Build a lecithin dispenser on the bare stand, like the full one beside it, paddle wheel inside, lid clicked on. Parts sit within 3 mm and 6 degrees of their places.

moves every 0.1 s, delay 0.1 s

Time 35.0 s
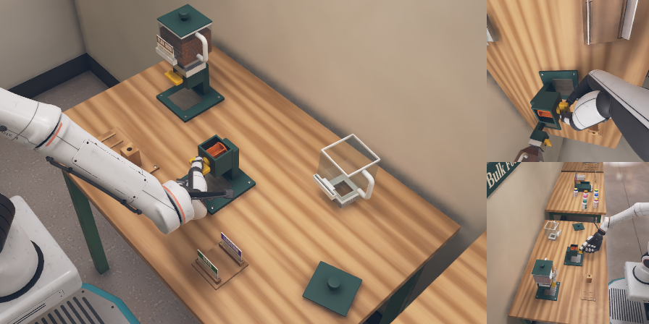C549 R478763472506511599503599489000t522552676i523583678m509564589r486561579l469560572e392654413

Ri500501500
R500499500t501498500i500502500
Rt501497500i500502500
Rt500493500i499506500m500499502r500499502l500499502
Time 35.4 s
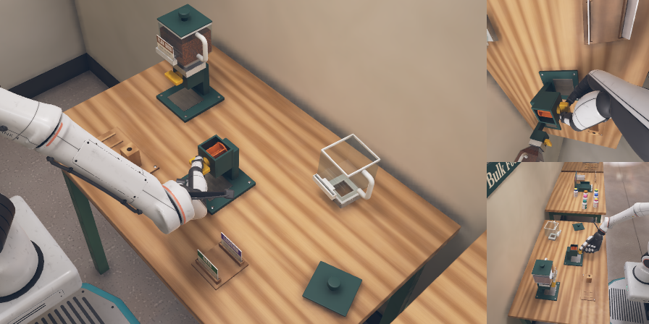C549 R478763472506511599503599489003t522550676i523585678m509564589r486561579l469560572e392654413

Rt500492500i499508500m500501505r500496504
Ri499506500m500500507r500497509l501497507
Ri499502500m500496508r500499506l502496506
Rt500497500i500501500m500498509r500500504l501498507
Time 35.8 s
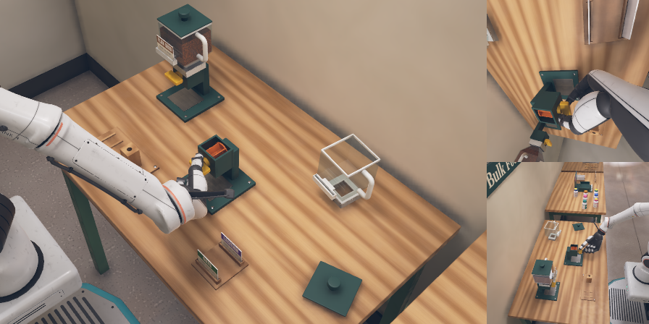C549 R478763472506511599503599489015t522542676i522593678m509564594r486557584l469558575e392654413

R498499498t500492500i500506500r500500503l500501504
R495499495t500487500i500512500m500502505l500501504
R490499490t499483500i499516500m500500503r500500503
R487498485499498498500t499482500i499517500m500500502r500500503
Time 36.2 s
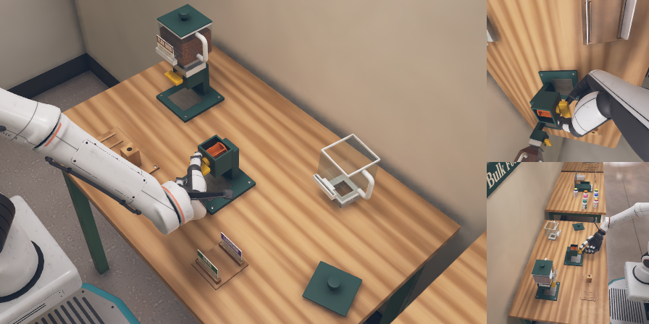C549 R477763471506511599503599489025t522534676i522599678m509562603r486557590l469557582e391653413

R490493479497493495500t500482500i500517500r500500503l501499501
R497488476494488491500t500482500i500517500l501499501
R508484477491483487500t500482500i500517500
R518480481488479484500t500485500i500515500r500500501
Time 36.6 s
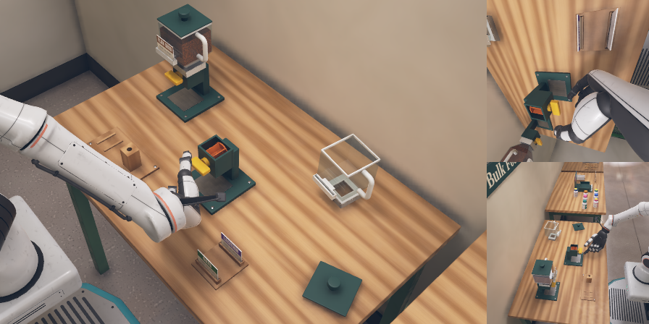C549 R473761463498516599511598485059t521512676i521622678m509562605r486557593l470556584e387653412

R527479488487477483500
R531481495487477483500
R535482501488477483500
R537482506488477483500
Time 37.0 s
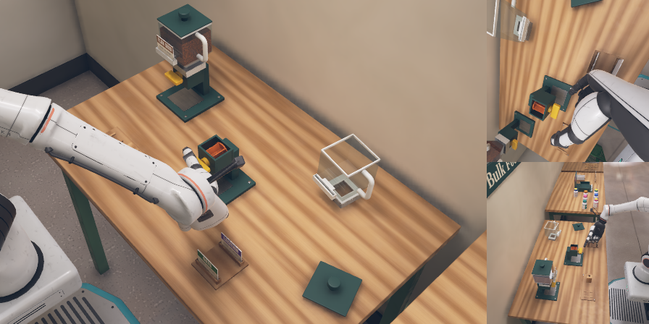C549 R482754456474537589540588475081t521497676i521637678m509562605r486557594l470555585e390653412

R539483509487478483500
R540484512487478483500
R542484514488478483500
R543484516487478482500
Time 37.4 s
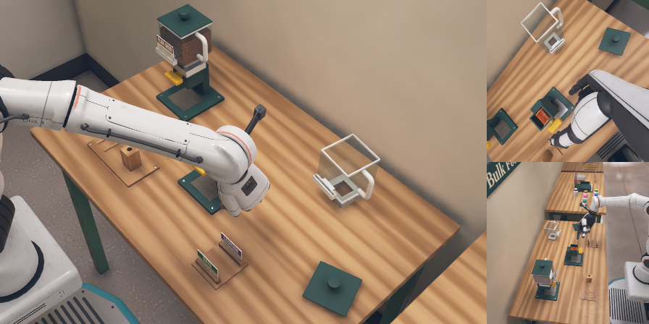C549 R497748458458561568568570479082t521497676i521637678m509562605r486557594l470555585e400656415

R543485517487479482500
R543486518487479482500
R544487517487479482500
R543487517486479482500
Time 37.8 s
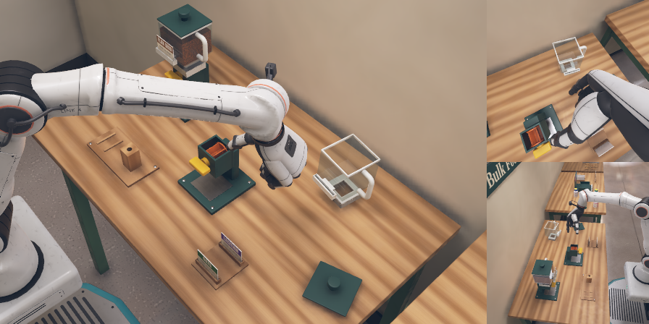C549 R516743463458582539587548493082t521497676i521637678m509562605r486557594l470555585e412661420

R542488517486480482500
R542490517486480482500
R541492515485480482500
R541493515484480482500
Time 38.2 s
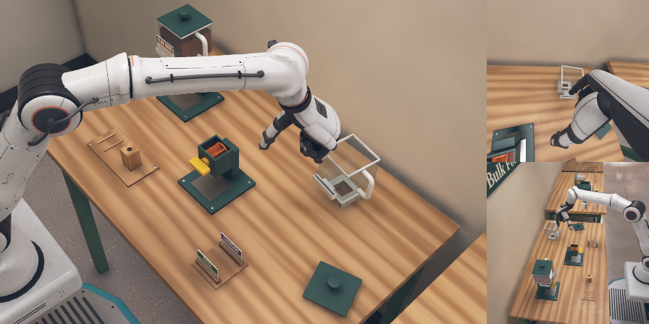C549 R536739468473596508595526514081t521497676i521637678m509562605r486557594l470555585e422669427

R540494515484481482500
R540497515484481481500
R538502514484482481500
R535506513485484483500
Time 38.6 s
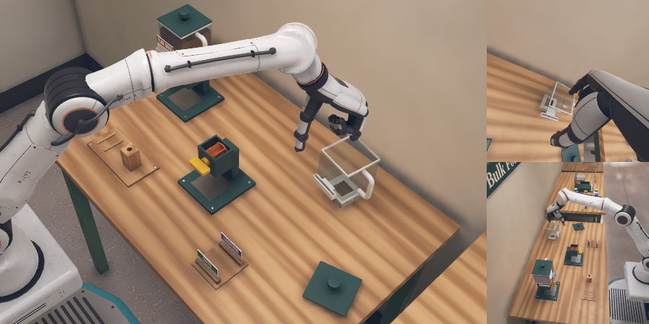C549 R555737472499598479592509538081t521497676i521637678m509562605r486557594l470555585e430676434

R526512509489488487500
R516517506493492491500
R507516502497496495500
R502513501
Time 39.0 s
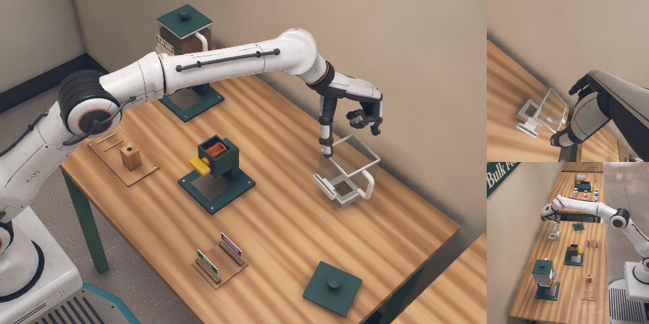C549 R568742475521591464585502553081t521497676i521637678m509562605r486557594l470555585e433681439

R500507500
hold
hold
hold
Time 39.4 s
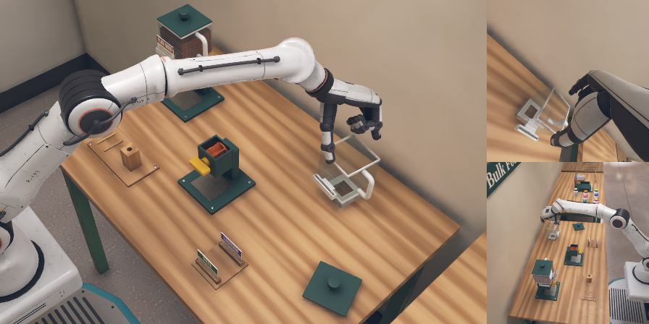C549 R569746476523590463584501554081t521497676i521637678m509562605r486557594l470555585e433681439

R499500499
hold
hold
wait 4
R498501500
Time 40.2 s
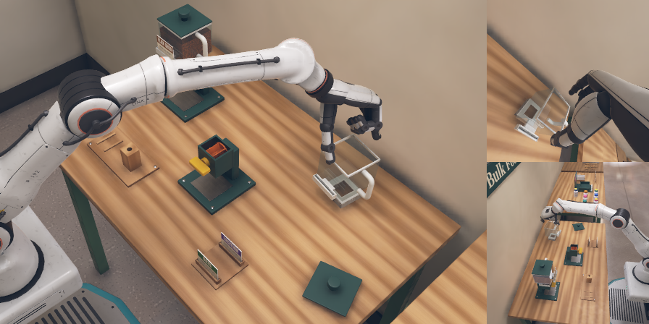C549 R569746475523590463584501554081t521497676i521637678m509562605r486557594l470555585e433681439

R498504499
R498509498
R498513497501500499500
R498515498
